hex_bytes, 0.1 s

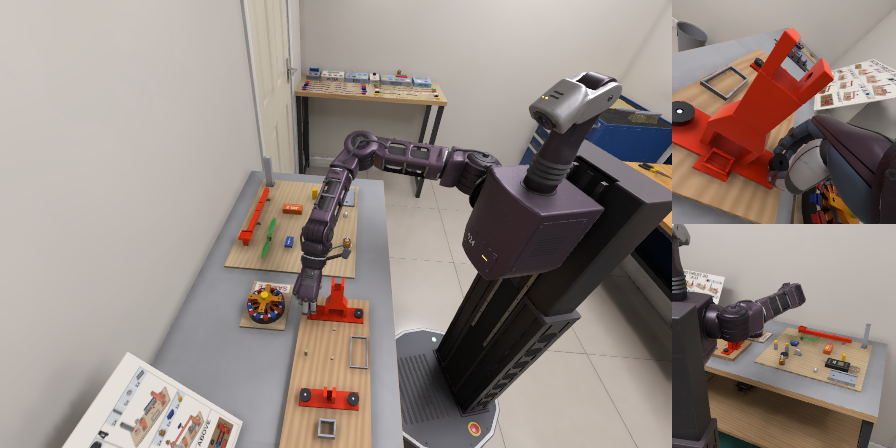R -31 710 468, 0 100 0, -23 0 -97, 19, tips 12 22 104, 20 52 105, 5 54 105, -8 36 47, -18 35 43. Base. Camera 1614, 3 66 75, 100 -4 0

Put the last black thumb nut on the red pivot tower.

80E804801800800800F32800800800800800800800800800800800800800800800800800800
